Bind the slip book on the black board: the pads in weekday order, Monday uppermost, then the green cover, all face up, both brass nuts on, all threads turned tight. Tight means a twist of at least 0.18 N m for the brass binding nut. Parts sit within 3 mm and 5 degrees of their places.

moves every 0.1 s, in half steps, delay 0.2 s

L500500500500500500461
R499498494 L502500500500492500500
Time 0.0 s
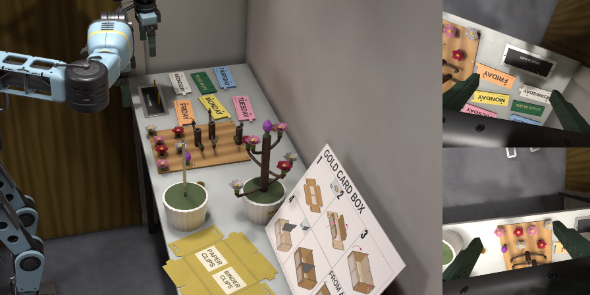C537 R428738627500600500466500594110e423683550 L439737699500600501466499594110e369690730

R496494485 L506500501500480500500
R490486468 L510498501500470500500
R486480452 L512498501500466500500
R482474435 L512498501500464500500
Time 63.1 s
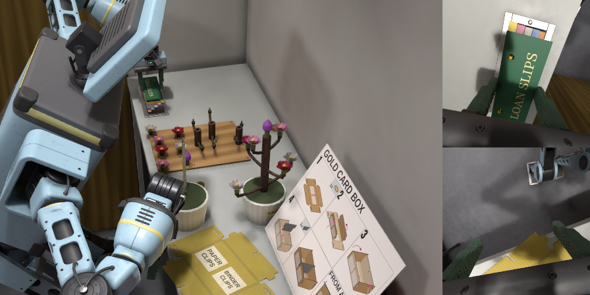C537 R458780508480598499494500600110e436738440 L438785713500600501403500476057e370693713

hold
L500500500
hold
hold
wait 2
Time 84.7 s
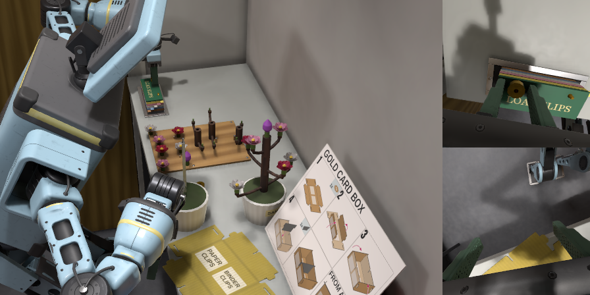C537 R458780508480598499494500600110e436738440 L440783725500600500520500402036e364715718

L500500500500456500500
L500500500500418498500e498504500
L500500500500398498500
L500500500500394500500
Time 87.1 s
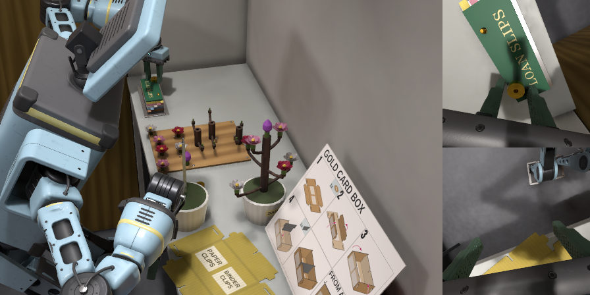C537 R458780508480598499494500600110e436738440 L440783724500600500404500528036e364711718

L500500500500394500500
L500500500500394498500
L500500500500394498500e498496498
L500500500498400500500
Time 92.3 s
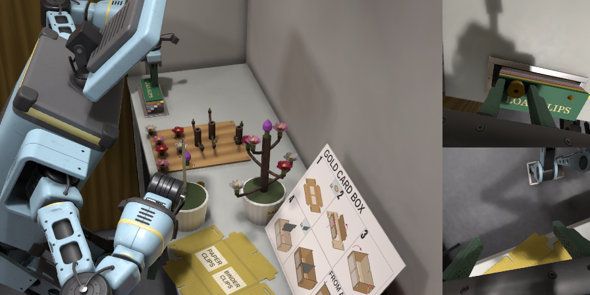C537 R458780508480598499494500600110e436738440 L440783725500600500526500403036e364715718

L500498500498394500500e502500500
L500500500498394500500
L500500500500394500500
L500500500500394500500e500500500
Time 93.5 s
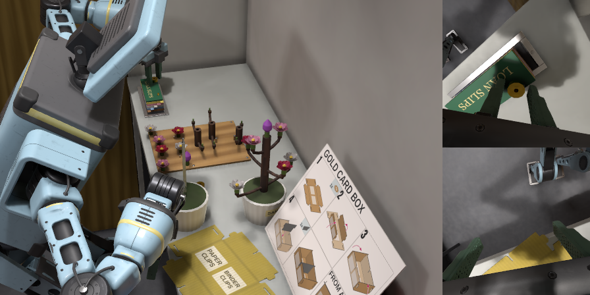C537 R458780508480598499494500600110e436738440 L440783725500600500554500584036e364713718

L500500498500394500500
L500500500500394500500
L500500500500394500500e500498500
L500500500500392498500
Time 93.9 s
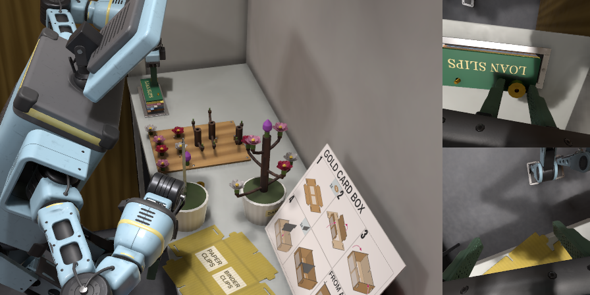C537 R458780508480598499494500600110e436738440 L440783724500600500479500598036e364712718

L500500500500394498500
L500500500498394500500e500498500
L500500500498394500500
L500500500500394500500e500498500
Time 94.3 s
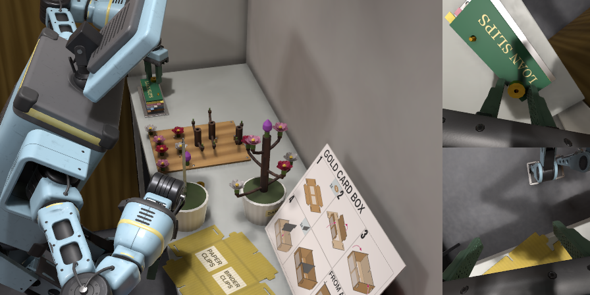C537 R458780508480598499494500600110e436738440 L440783724500600500416500554036e364711717

L500500500500394500500
L500500500500394500500e500498500
L500500500500394500500
L500500500500394498500
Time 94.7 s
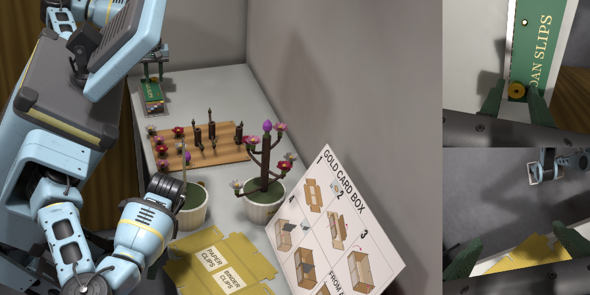C537 R458780508480598499494500600110e436738440 L440783724500600500402500479036e365711718

L500500500500400498500e498500500
L500500500500436500500
hold
L500500500
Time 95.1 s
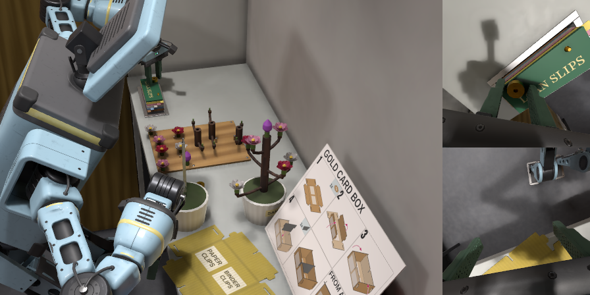C537 R458780508480598499494500600110e436738440 L440783724500600500442500419036e364710717

hold
L500500500500500500480
hold
hold
hold
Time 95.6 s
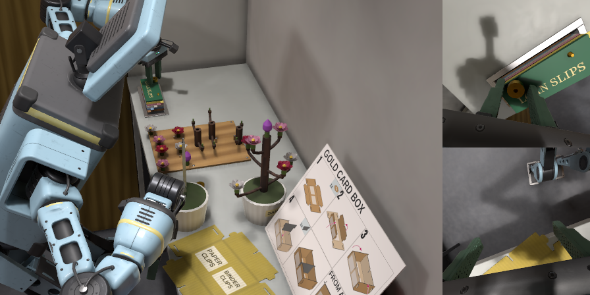C537 R458780508480598499494500600110e436738440 L440783724500600500445500417032e365710718

L500500500500508500500
L500500500500544500492
L500500500500582500500
L500500500500602500500e498504500
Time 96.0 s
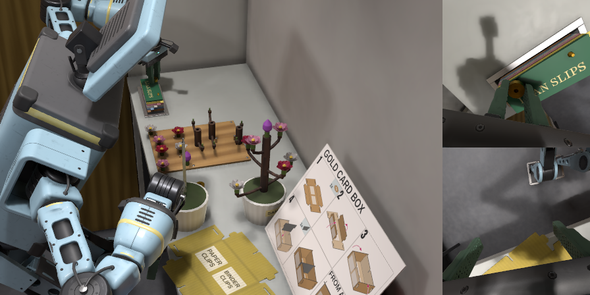C537 R458780508480598499494500600110e436738440 L440783724500600500440500420023e365710718

L500500500500606500500
L500500500500606500500
L500500500500606500500e498506500
L500500500500608500500
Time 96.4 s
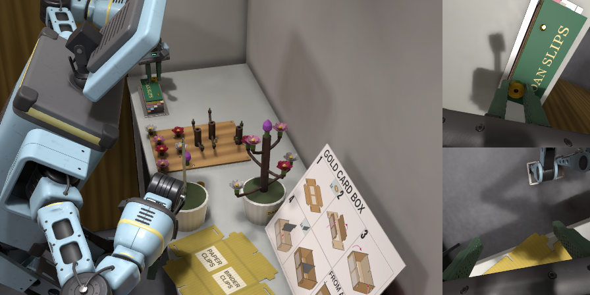C537 R458780508480598499494500600110e436738440 L440783724500600500404500472023e364711718

L500500500502608500500
L500500500502606500500e498508502
L500500500502606500500
L502500500502606500500
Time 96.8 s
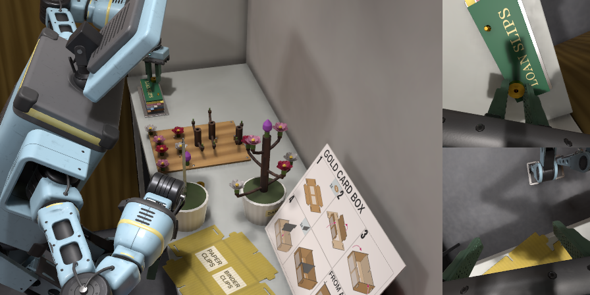C537 R458780508480598499494500600110e436738440 L440783724500600500412500548023e364711717

L500500500502606500500
L500500500502606500500e500506500
L500500500502608500500
L500500500502608500500
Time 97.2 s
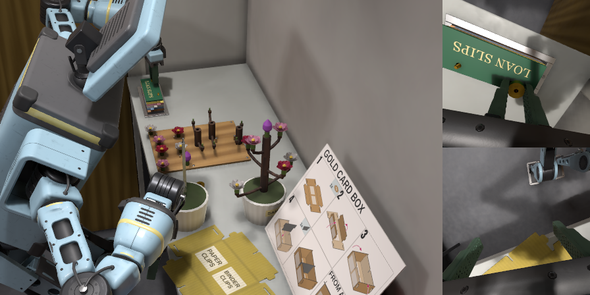C537 R458780508480598499494500600110e436738440 L440783724500600499472501596023e364712718

L500500498502606500500e498504500
L500500498502606500500
L502500498502606498500
L502500498502606498500e498504500
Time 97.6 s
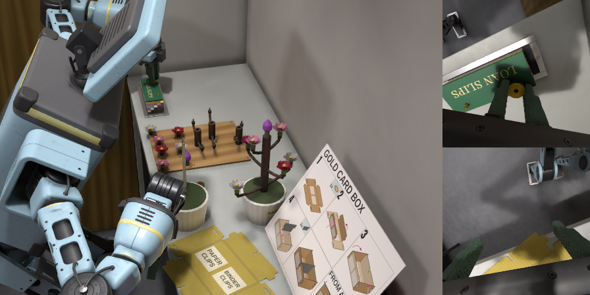C537 R458780508480598499494500600110e436738440 L440783725500600499548501588023e364713718

L500500498502608498500
L500500498502608498500
L500500498502606498500e498504500
L502500498500606500500
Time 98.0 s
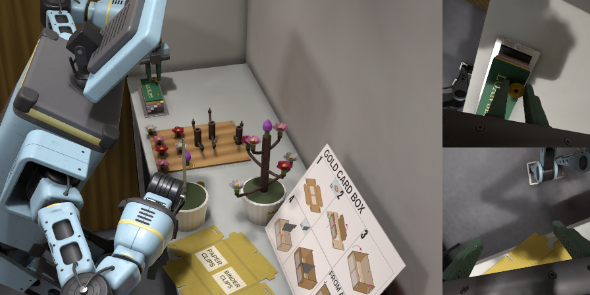C537 R458780508480598499494500600110e436738440 L440783725500600500596501528023e364714718

L502502498500606500500e500508502
L500502498500606500500
L500500498500608498500
L500500498500608498500e496506500
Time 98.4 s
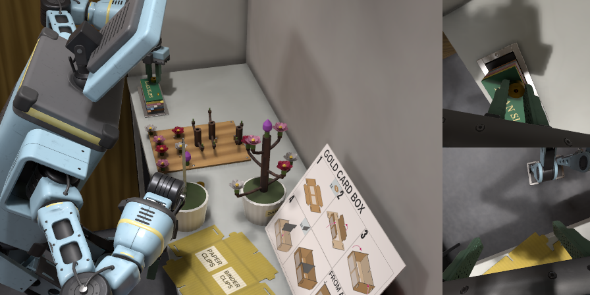C537 R458780508480598499494500600110e436738440 L440783725499600500588501452023e364715718

L500500498500600500500
L500500498500562500500
L500500498500522500500
hold
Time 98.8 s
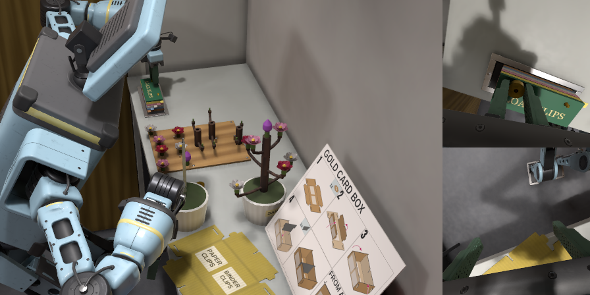C537 R458780508480598499494500600110e436737440 L440783725500600500529500404023e364715718

hold
L500500498500500500513
hold
hold
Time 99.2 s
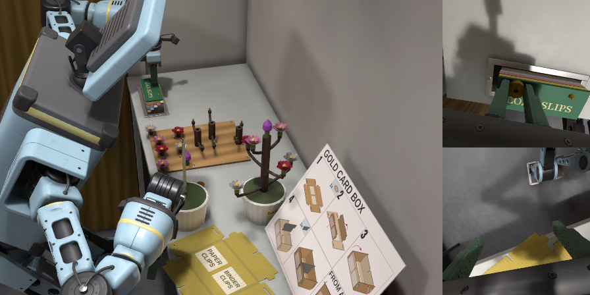C537 R458780508480598499494500600110e436738440 L440783724499600500519500402029e364715718

hold
L498500502500474498500
L498500502500432498500
L500500500498402500500e500502500
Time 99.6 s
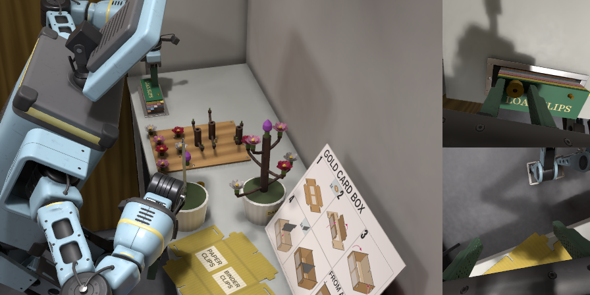C537 R458780508480598499494500600110e436738440 L440783724500600500520500402036e364715718

L502500500498392500500
L502500500500390500500
L500500500500390500500e500500500
L500500500500390500500
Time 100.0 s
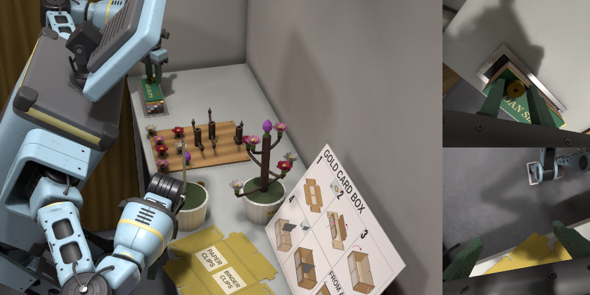C537 R458780508480598499494500600110e436738440 L440783724500600500579500439036e364715718

L500500500500390500500
L500500500500390500500
L500500500500390500500e498500500
L500500500500390500500
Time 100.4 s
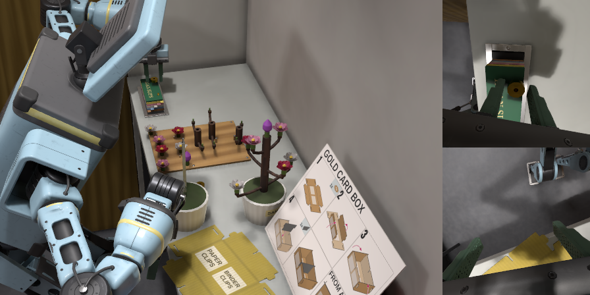C537 R458780508480598499494500600110e436738440 L440783724500600500599500516036e364714718

L500500500498390500500
L500500500498390498500e498496498
L500500500500390500500
L500500500500390500500e500498500
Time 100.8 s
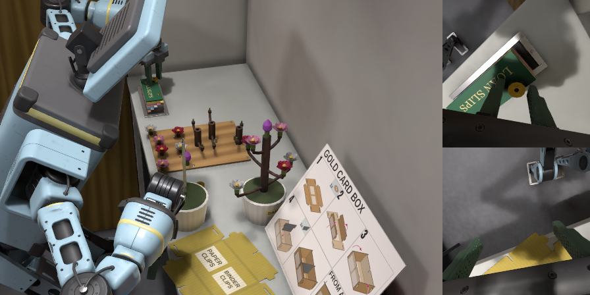C537 R458780508480598499494500600110e436738440 L440783724500600500556500583036e364713718

L500500500500390500500
L500500500500390500500e500498500
L500500500498390500500
L500500500498390498500e500502500
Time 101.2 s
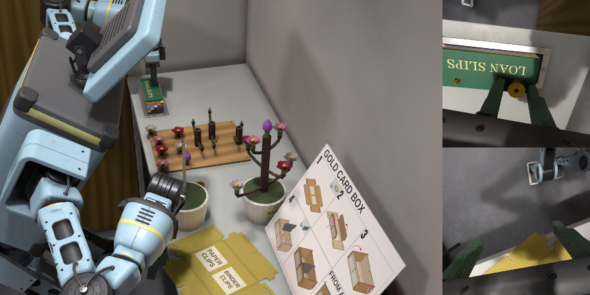C537 R458780508480598499494500600110e436738440 L440783724500600500479500598036e364712718

L500500500500390500500
L500500500500392500500
L500500500500392500500e500498500
L500500500500390500500
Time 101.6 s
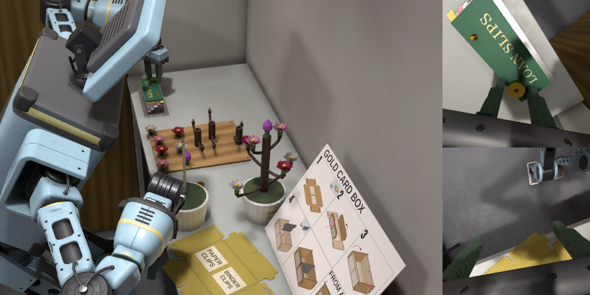C537 R458780508480598499494500600110e436738440 L440783724500600500415500552036e364712718

L500500500500390500500
L500500500500390498500e500496498
L500500500500390498500
L500500500498390498500
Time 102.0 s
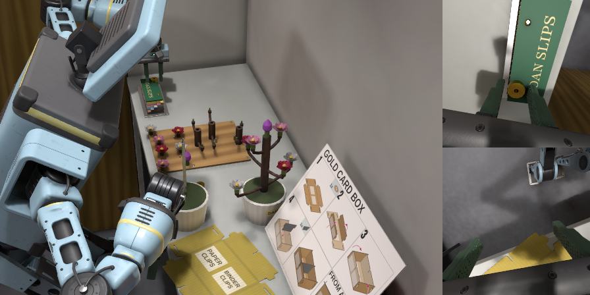C537 R458780508480598499494500600110e436738440 L440783724499600500403500474036e365711718

L500500500498390500500e500498500
L500500500500414500500
L500500500500458500500
hold
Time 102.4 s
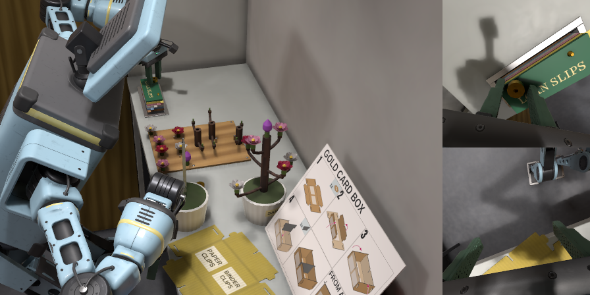C537 R458780508480598499494500600110e436738440 L440783724500600500451500413036e365710717

hold
L500500500500500500480
hold
hold
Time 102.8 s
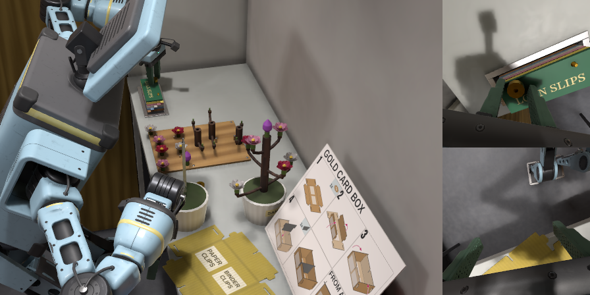C537 R458780508480598499494500600110e436738440 L440783724500600500460500408036e365710717

hold
L500500500500508500500
L500500500500542500500
L500500500500580500500
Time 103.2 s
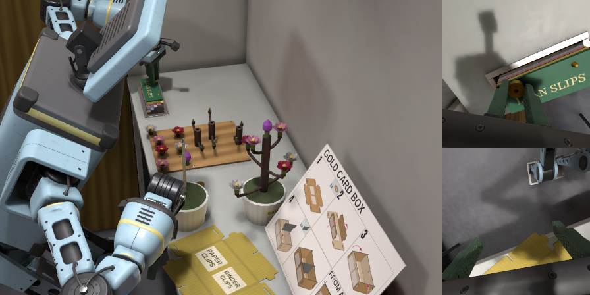C537 R458780508480598499494500600110e436738440 L440783724500600500460500408024e365710717

L500500500502600500500e498510502
L500500500502602500500
L500500500502602500500
L500500500502604500500
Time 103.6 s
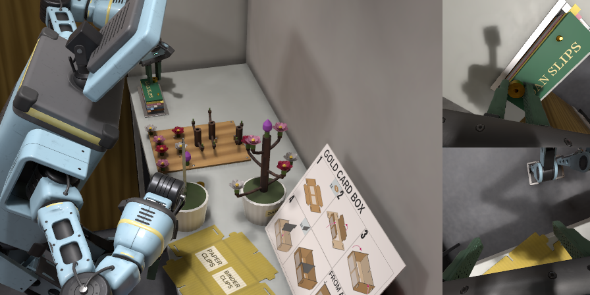C537 R458780508480598499494500600110e436738440 L440783724500600500416500446024e364710717

L500500500502604500500e498506500
L500500500500604500500
L500500500500604500500
L500500500500604500500e498504500
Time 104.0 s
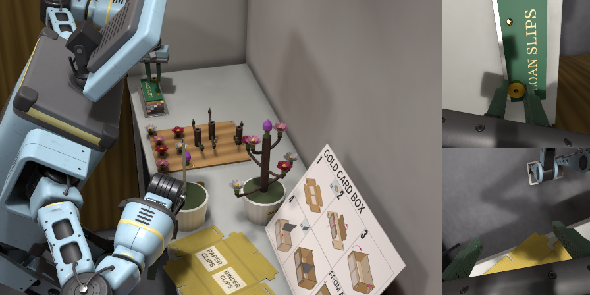C537 R458780508480598499494500600110e436738440 L440783724500600500402500518024e364711718

L500500500500604500500
L500500500502604500500
L500500500502602500500e498508502
L500500500500604500500
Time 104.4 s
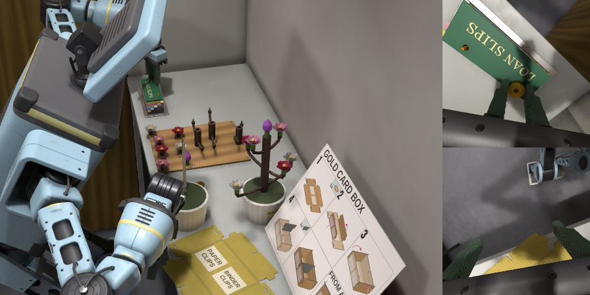C537 R458780508480598499494500600110e436738440 L440784724500600500442500581024e364712718

L500500500500604500500
L498500498502600500500
L498500498502576500500e500506500
L500500498502550500500
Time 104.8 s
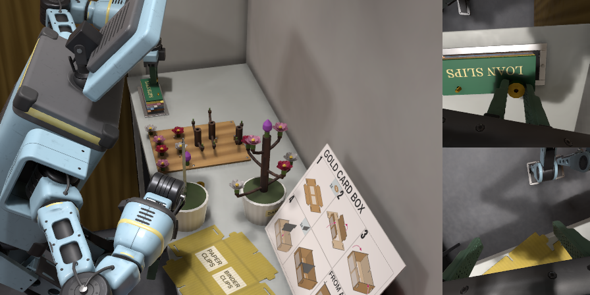C537 R458780508480598499494500600110e436738440 L440784725500600500513500599024e364713718

L500500500502538500500
L500500500502536500500
L500500500502534500500
L500500498502538500500
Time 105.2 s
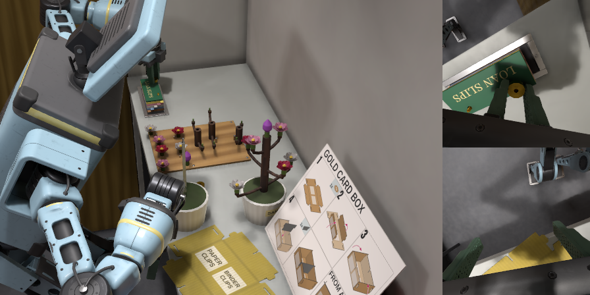C537 R458780508480598499494500600110e436738440 L440784725500600499549500587024e364713718

L500500498502562500500
L500500498502584500500e498506500
L500500498502568500500
L500500498500540500500
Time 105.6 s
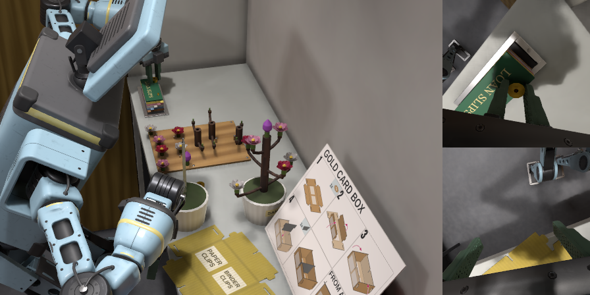C537 R458780508480598499494500600110e436738440 L440784725500600500578500562024e364713718

L500500498500524500500
L500500498500522500500
L500500498500522500500
L500500498500520498500
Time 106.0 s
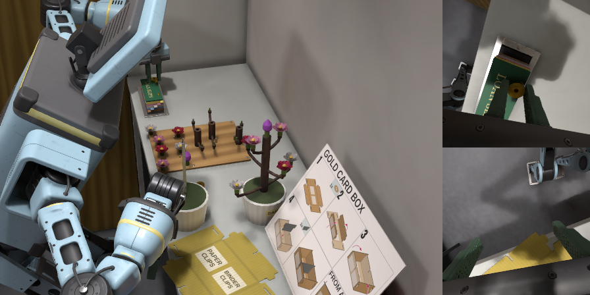C537 R458780508480598499494500600110e436738440 L440784725500600500593500537024e364714718

L500500498500518498500
L500500498500516500500
L500500498500514500500
L500500498500514500500
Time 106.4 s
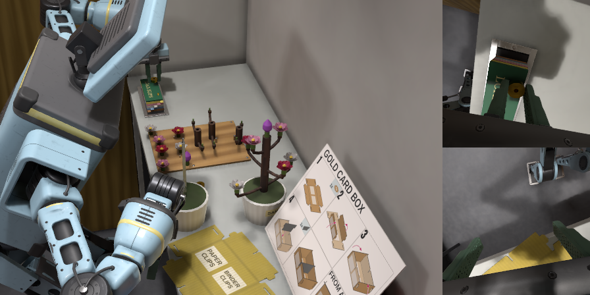C537 R458780508480598499494500600110e436738440 L440784725500600500597500523024e364714718

L500500498500516500500
L500500498500516500500
L500500498500520500500
L500500498500524500500
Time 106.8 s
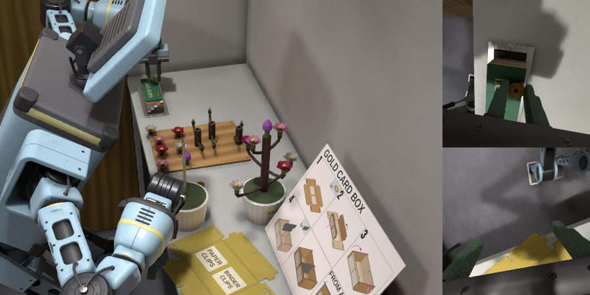C537 R458780508480598499494500600110e436738440 L440784725500600500599500513024e364713718

L500500498500526500500e498510502
L500500498500526500500
L500500500500526500490
L500500500500524500500
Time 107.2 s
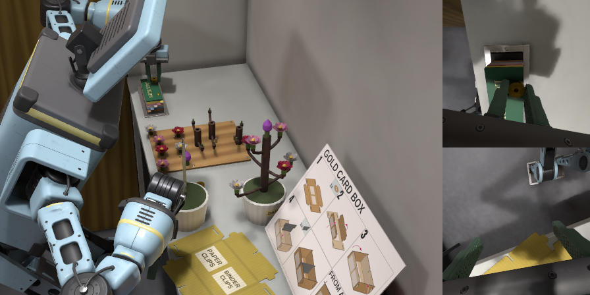C537 R458780508480598499494500600110e436738440 L440784724500600500600500496024e364714718

L498500500500520500500
L498500500500496500500
hold
hold
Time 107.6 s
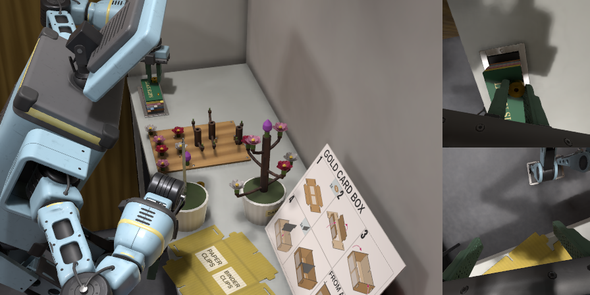C537 R458780508480598499494500600110e436738440 L440784724500600500599500483023e364714718

hold
hold
L500500500500498500517
hold
hold
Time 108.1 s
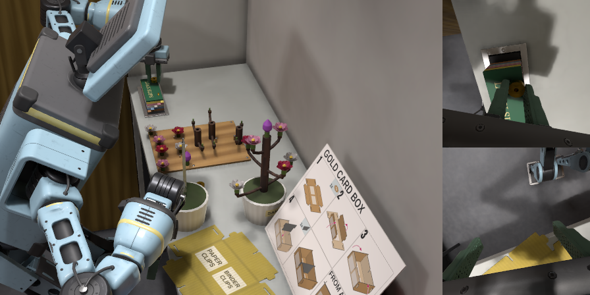C537 R458780508480598499494500600110e436738440 L440784724500600500599500487024e364714718

hold
L500496500
L500486500
L503474492
L509464473500496500500
